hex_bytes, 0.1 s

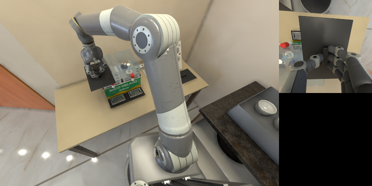R -267 527 531, -5 100 -2, -90 -5 -43, 10, tips 0 -18 175, 30 16 178, 0 16 177, -30 16 178. Base. Camera 921, 0 82 57, 100 0 0

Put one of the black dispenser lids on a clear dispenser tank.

7F27A7851800800800FFF800800800800800800800800800800800800800800800
